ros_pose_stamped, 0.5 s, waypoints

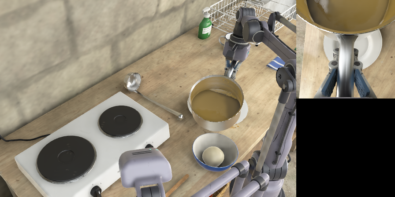R 280 -209 187, -5 20 -98, 97 25 0, 1. Camera -146 635 905, 52 -53 -66, -72 -70 0
pose: {position: {x: 0.2796, y: -0.2086, z: 0.1866}, orientation: {x: -0.610, y: -0.785, z: -0.066, w: 0.082}}
gripper: {position: 0.0008}

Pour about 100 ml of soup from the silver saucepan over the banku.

pose: {position: {x: 0.2390, y: -0.1966, z: 0.2107}, orientation: {x: -0.614, y: -0.787, z: -0.038, w: 0.042}}
gripper: {position: 0.0000}
